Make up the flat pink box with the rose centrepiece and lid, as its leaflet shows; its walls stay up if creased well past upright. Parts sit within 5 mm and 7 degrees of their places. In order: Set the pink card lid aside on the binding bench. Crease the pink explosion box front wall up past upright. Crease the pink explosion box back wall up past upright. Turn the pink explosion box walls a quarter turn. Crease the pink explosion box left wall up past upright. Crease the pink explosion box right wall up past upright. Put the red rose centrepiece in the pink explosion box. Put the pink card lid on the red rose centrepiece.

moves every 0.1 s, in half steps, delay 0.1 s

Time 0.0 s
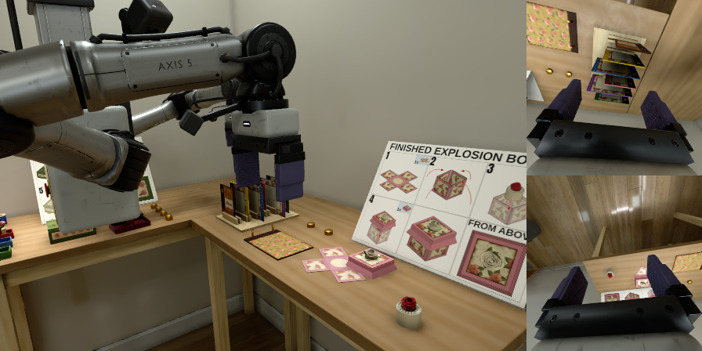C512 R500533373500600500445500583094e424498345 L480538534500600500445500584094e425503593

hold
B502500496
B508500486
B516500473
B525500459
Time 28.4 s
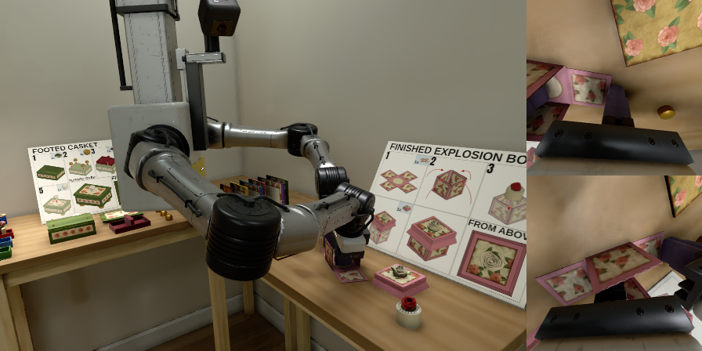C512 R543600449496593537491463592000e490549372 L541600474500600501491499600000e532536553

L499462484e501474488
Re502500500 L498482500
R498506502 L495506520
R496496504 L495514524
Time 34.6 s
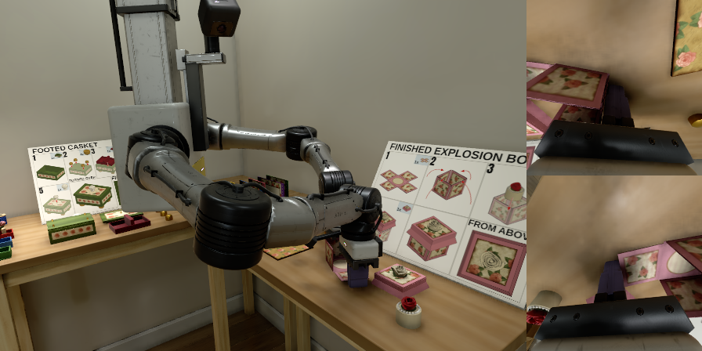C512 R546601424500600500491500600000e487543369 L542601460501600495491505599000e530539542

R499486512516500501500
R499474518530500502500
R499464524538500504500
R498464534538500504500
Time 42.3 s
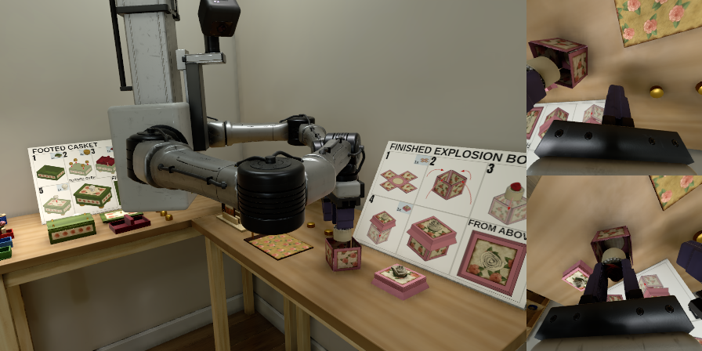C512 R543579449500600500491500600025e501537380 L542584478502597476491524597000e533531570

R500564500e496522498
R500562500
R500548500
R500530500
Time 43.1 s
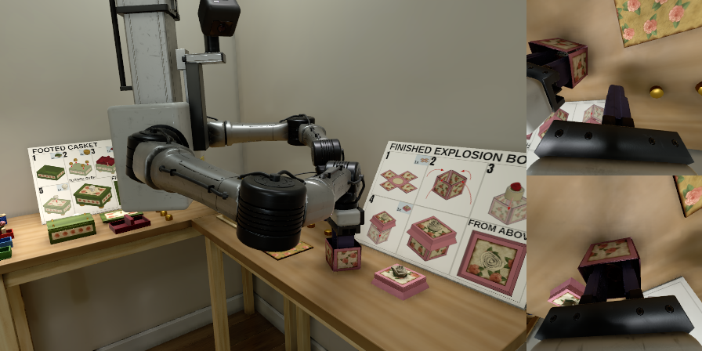C512 R543593450500600500491500600025e501542380 L542584478502597476491524597000e533531570

hold
hold
R500496500
R500478500
R500460500
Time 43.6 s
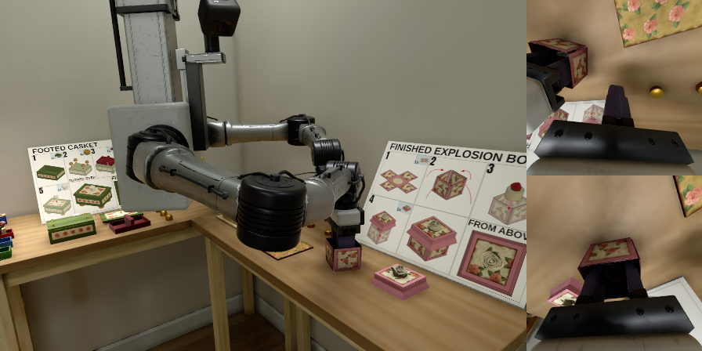C512 R543593450500600500491500600032e501542380 L542584478502597476491524597000e533531570

R500450500
R504456496500500500540
R519472481500492500540
R536492460500480500540
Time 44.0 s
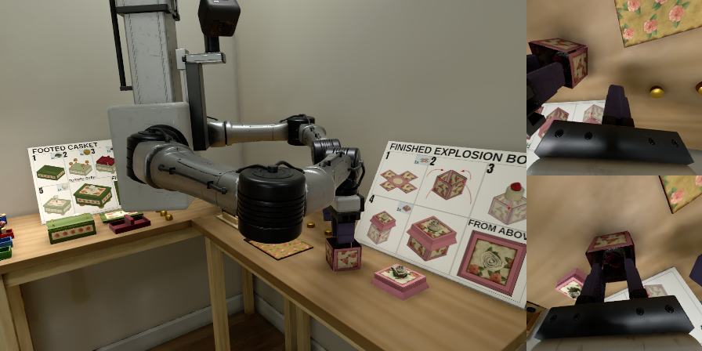C512 R544583449500600500490500599033e501538379 L542584478502597476491524597000e533531570

R555504437500470500540
R568508422500464500540
R576510416500460500532
R574510420500460500500e498496498
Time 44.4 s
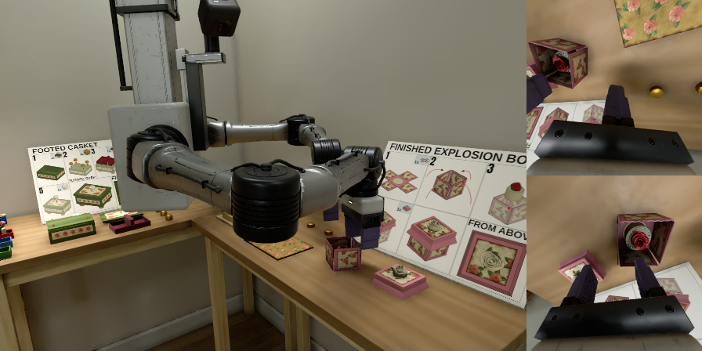C512 R556584436499600500468500595069e499538377 L542584478502597476491524597000e533531570

R563510433500468498500e502496502
R547508449500476498500e502496502
R525506473500486498500
R509502489
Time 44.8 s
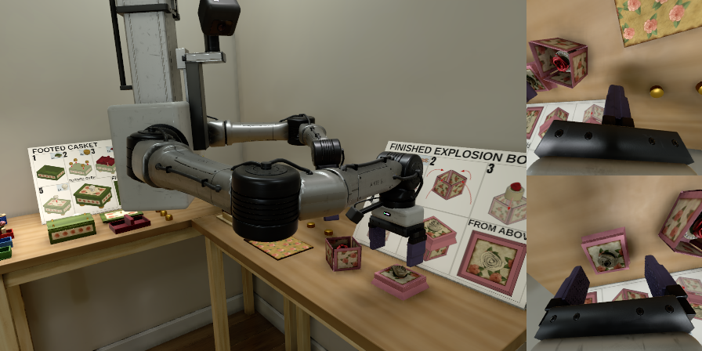C512 R566586424500600500450499587088e499537378 L542584478503597476491524597000e533531570

hold
R500500500498500500500
hold
hold
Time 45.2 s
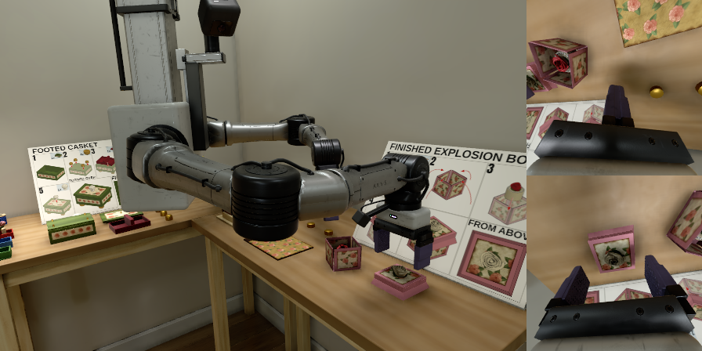C512 R568586422500600500448500585088e499537378 L542584478502597476491524597000e533531570

R500520500
R500540500
R498552500
R498550500500500500490
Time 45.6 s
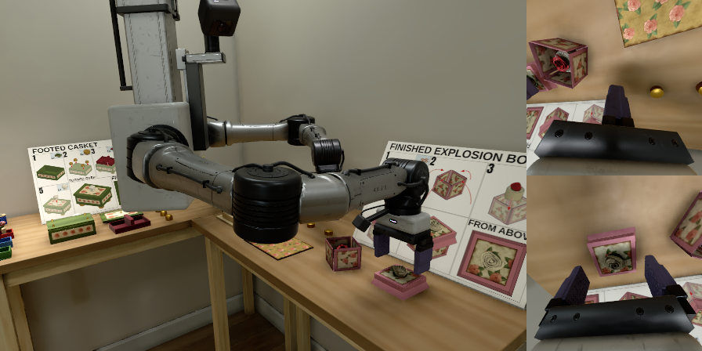C512 R568590422500600500448500585088e499539378 L542584478502597476491524597000e533531570

R500540500
R500528500500500500484
hold
R500504498
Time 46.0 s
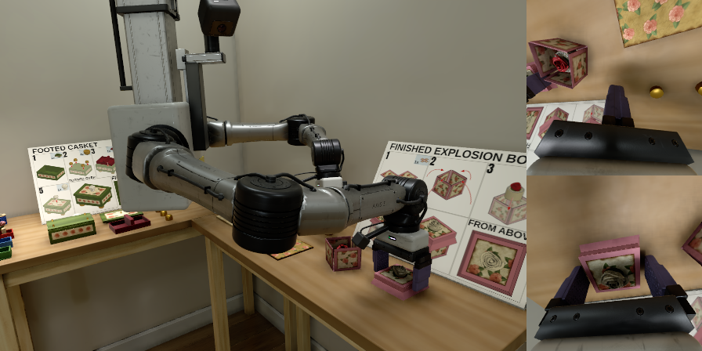C512 R568598422500600500448500585081e499543379 L542584478502597476491524597000e533531570

hold
R500496498
R500476500
R498450504500502500500
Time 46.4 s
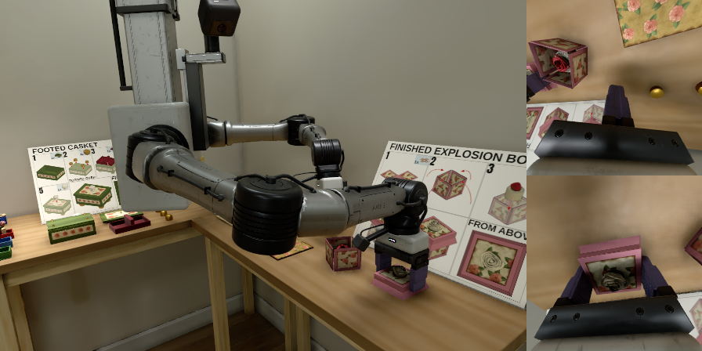C512 R567598422500600500448500585074e499543379 L542584478502597476491524597000e533531570

R487424517500508500500e500466494
R470416536500516500500e500462494
R447438561500528500500e498472494
R428470580502538500500
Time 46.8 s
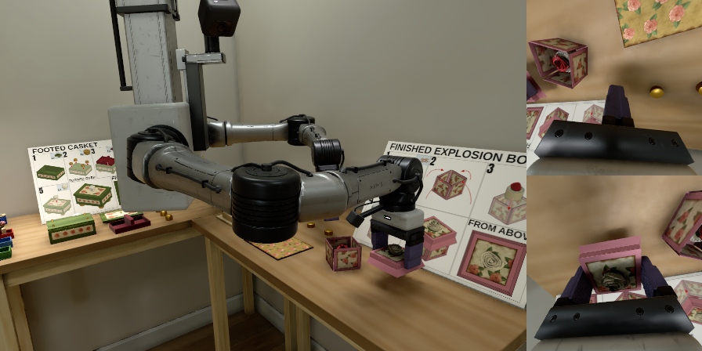C512 R563583427500600500455501589074e499536377 L542584478502597476491525597000e533531570

R419492588502542502500
R422496586500542502500
R436500573500534502500
R453500555500526500500
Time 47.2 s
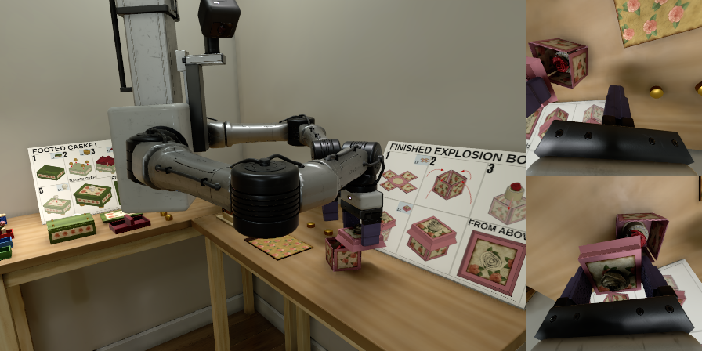C512 R550581442500600500479500598074e499536378 L542584478502597476491524597000e533531570

R474502529
R491500511
hold
hold
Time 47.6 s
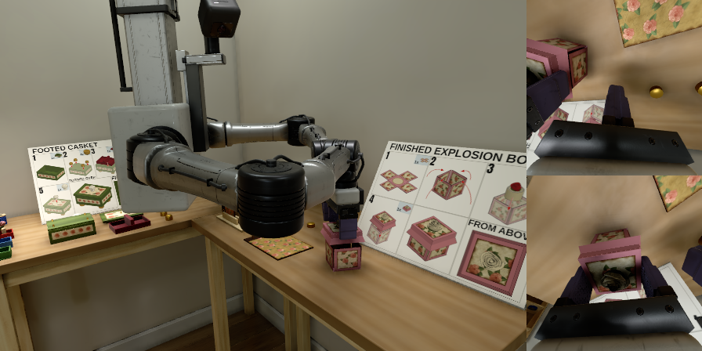C512 R543581450500600500491500600074e501537380 L542584478502597476491524597000e533531570

R500510500 L511498513500500500540
R500520500502502502500 L524496529500500500540e499488522
R500528502 L530494536500500500540e498488530
R502530502500500500500 L526492533500500500540e497494526
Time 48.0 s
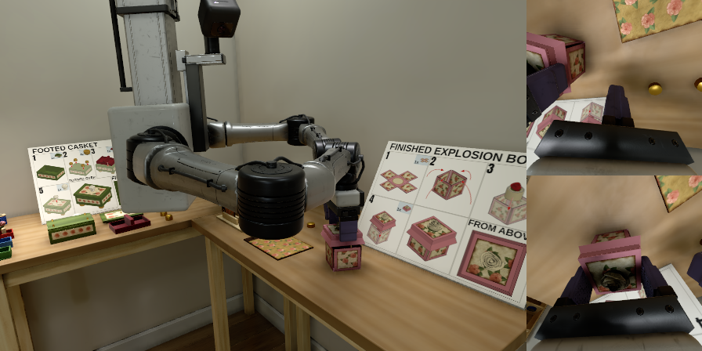C512 R543583450499600501491499600074e501538380 L545583482503597476491524597000e532530574

R500530500 L515496519500500500540
R500524498 L504498506500500500540
R500518498 L500500500500500500540
R500512498500500500509 L500500500500500500540
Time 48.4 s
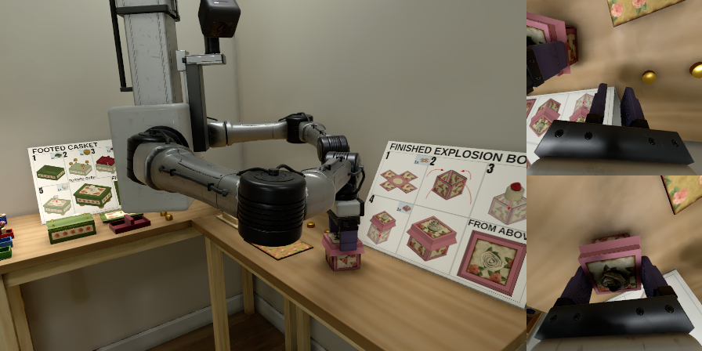C512 R543588450500600500491500600074e501541380 L548582485502597476491525597029e532530576

R500506500 L500500500502500500540
L500500500500500500540
L500500500500500500538
R500496502500500500512 L500500500
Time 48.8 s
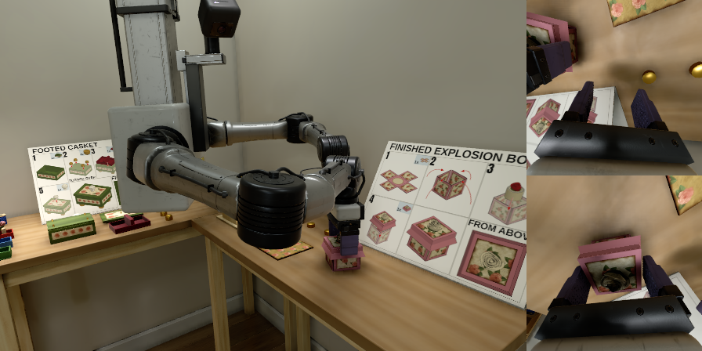C512 R543590450500600500491500600083e501541380 L548582485502597476491524597070e532530576

R500478502
R500454500
R500430498
R494420498 L500500500
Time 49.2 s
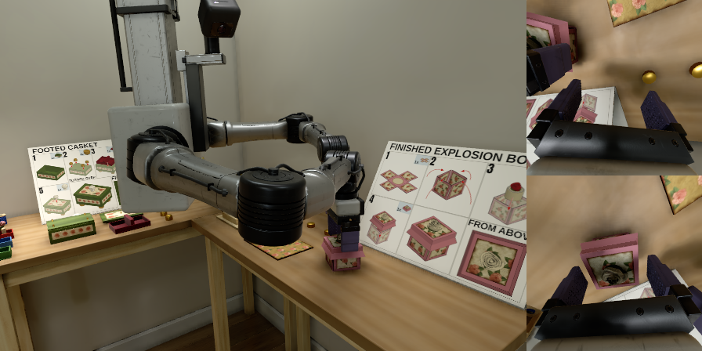C512 R543584450500600500491500600094e501538380 L548582485502597476491524597094e532530576

R476426497e491460488
R460442496
R466466496
hold
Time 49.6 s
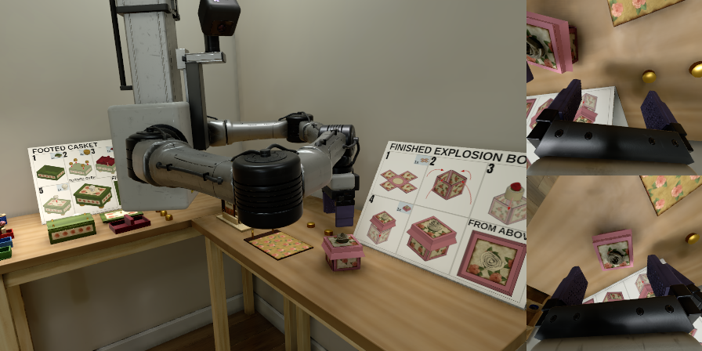C512 R539571449500600500491500600094e500532378 L548582485503597476491524597094e532529576

hold
hold
hold
hold
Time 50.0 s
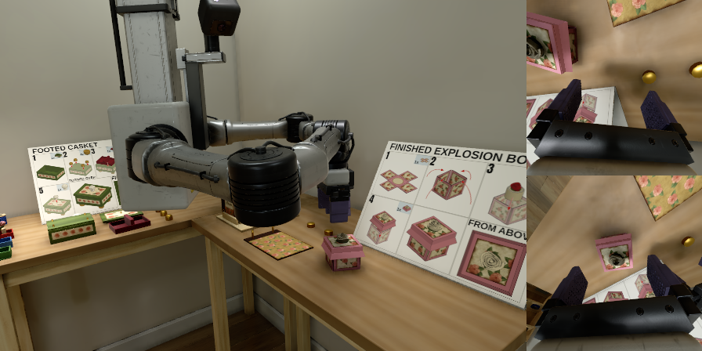C512 R537569449500600500491500600094e499531377 L548582485503597476491524597094e532529576

hold
hold
hold
hold
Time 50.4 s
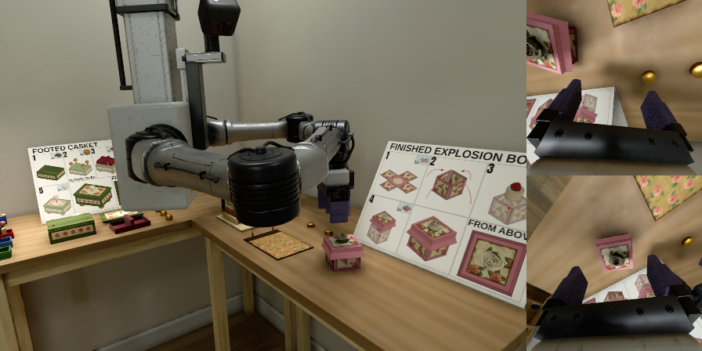C512 R537569449500600500491500600094e499531377 L548582485503597476491524597094e532529576

hold
hold
hold
hold
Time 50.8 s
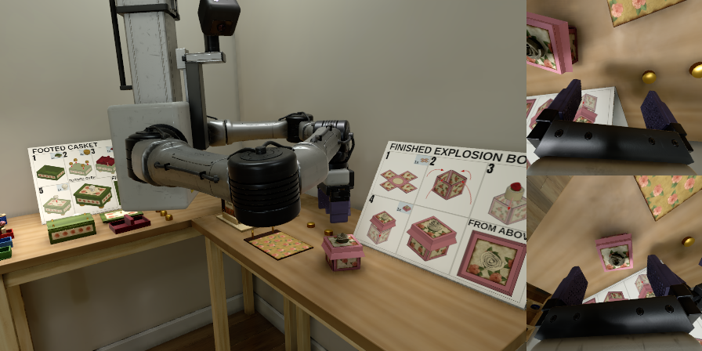C512 R537569449500600500491500600094e499531377 L548582485502597476491524597094e532529576

done
